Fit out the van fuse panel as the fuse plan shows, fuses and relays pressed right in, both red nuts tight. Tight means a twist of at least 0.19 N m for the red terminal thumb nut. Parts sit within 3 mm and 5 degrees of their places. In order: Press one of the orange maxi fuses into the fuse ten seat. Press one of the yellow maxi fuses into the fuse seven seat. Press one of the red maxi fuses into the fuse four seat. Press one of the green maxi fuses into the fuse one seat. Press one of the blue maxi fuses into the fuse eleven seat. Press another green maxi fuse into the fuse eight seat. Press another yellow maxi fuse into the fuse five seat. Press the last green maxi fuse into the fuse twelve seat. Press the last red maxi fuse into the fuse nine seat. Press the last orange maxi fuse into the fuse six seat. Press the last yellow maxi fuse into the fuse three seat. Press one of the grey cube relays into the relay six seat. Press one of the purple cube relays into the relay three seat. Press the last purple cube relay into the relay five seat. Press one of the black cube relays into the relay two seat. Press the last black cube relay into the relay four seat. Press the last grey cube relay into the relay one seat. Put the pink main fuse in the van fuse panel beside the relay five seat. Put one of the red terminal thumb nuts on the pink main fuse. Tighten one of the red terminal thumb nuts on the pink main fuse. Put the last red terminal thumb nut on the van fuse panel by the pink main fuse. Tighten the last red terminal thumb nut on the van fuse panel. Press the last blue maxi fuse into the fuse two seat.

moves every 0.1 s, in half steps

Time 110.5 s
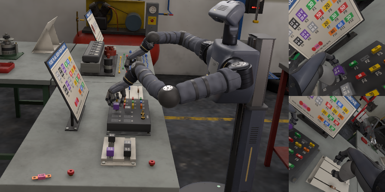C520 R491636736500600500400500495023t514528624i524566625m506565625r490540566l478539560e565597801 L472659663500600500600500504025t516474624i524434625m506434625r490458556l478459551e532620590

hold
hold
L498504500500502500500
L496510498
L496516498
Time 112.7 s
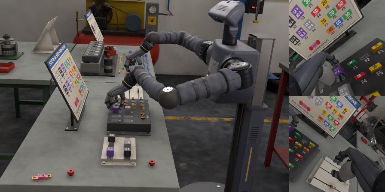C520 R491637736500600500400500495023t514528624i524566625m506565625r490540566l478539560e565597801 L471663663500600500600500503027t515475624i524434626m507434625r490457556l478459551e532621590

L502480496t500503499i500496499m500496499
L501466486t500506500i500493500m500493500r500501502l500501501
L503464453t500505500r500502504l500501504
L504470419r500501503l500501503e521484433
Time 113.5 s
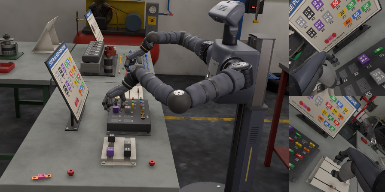C520 R491636736500600500400500495023t514528624i524566625m506565625r490540566l478539560e565597801 L472655638500600500600500503041t515482624i524426625m507426625r490459564l479461558e542617568

L507500389
L507500389l500500501
L505500387
L505500387
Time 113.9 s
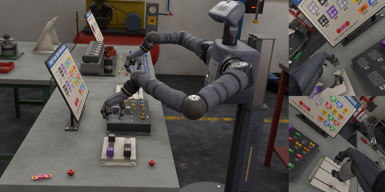C520 R491636736500600500400500495023t514528624i524566625m506565625r490540566l478539560e565598801 L473656614500600500600500503040t515481624i524426625m507426625r490460566l479461559e554616553

L505500389
L505500389500498500500e558486456
L505500387e552482463
L505500389
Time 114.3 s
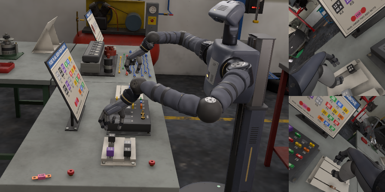C520 R491636736500600500400500495023t514528624i524566625m506565625r490540566l478539560e565597801 L474656589500600500600500504040t515481624i524426625m507426625r490460566l479461560e566613543

L504502401
L504506419
L503512447
L503516472
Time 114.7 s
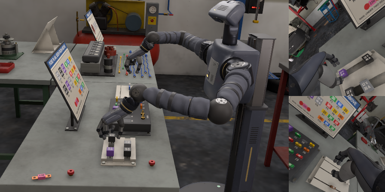C520 R491636736500600500400500495023t514528624i524566625m506565625r490540566l478539560e565597801 L474656569500600500600500504040t515481624i524426625m507426625r490460566l479461560e574612539

L501514490
L500512496
hold
hold
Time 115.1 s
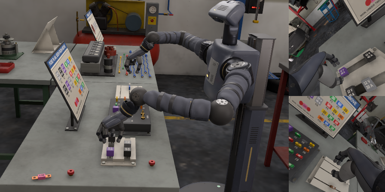C520 R491636736500600500400500495023t514528624i524566625m506565625r490540566l478539560e565597801 L475659567500600500600500504040t515481624i524426625m507426625r490460566l479461560e574613539

hold
L500512500
L498524500
L498540500
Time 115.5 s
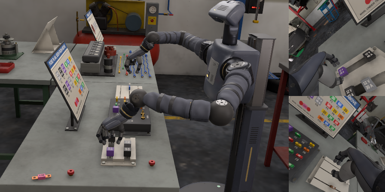C520 R491636736500600500400500495023t514528624i524566625m506565625r490540566l478539560e565597801 L475661567500600500600500504040t515481624i524426625m507426625r490460566l479461560e574614539

L496546500t500497500i500502500m500502500
L498540500t500495500i499503500l500500499
L500524500t500498500i500503500m500503500l501500500
L502512500t500497500i500505500m500504500
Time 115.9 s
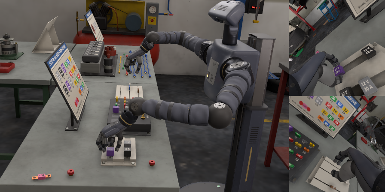C520 R491636736500600500400500495023t514528624i524566625m506565625r490540566l478539560e565597801 L474670567500600500600500504034t515477624i523428625m507428625r490460566l479461559e574617540

L500504500t500497500i500505500m500504500
Li500505500m500504500
Lt500497500i500505500m500504500
Lt500501500i500501500m500504500
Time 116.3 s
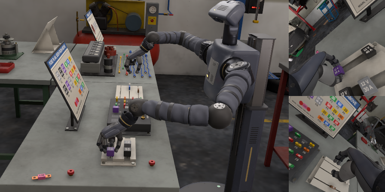C520 R491636736500600500400500495023t514528624i524566625m506565625r490540566l478539560e565597801 L474671567500600500600500504028t515476624i524433626m507432625r490460566l479461560e574617540

L502496500t500497499i500502499m500501499
L502484500t501489497i499506498m499504498r500500498l500500498
L502464504t501481495i499509497m499507497r500500497l500500497
L504440522t501481495i498510497m499508497e496474496
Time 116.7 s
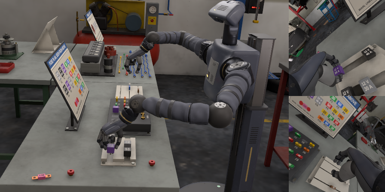C520 R491636736500600500400500495023t514528624i524566625m506565625r490540566l478539560e565597801 L474665568500600500600500504025t515474624i524434625m506433625r490460564l479461557e574616540

L506430544r500500497l501500497
L509446573r500500497
L514474597t502482495l501499498
L515492605r500500497l500500498
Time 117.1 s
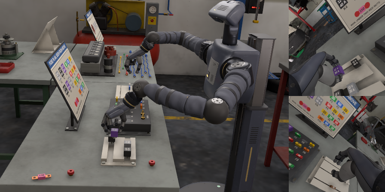C520 R491636736500600500400500495023t514528624i524566625m506565625r490540566l478539560e565597801 L477656585500600500600500504025t515474624i523434625m506433624r490460561l480460555e570613541

L515498607
L517500609r500499497l500500498
L517500609e449506535
L517500609
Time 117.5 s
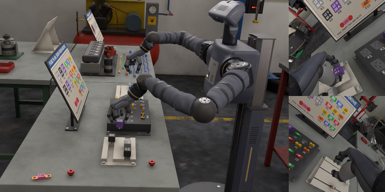C520 R491636736500600500400500495023t514528624i524566625m506565625r490540566l478539560e565597801 L480656605500600500600500504025t515474624i523434625m506433624r490459558l479460553e561615547

L517500609r499499499l500499499
L517500609
L515500607
L514500603r500499499l500499499e446506562
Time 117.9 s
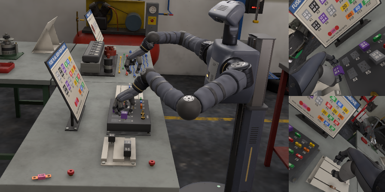C520 R491636736500600500400500495023t514528624i524566625m506565625r490540566l478539560e565597801 L484656629500600500600500504025t515474624i523434625m506433624r490459557l479460552e549618559

L514500597e450502563
L512502583e459504556
L511504565
L508508541
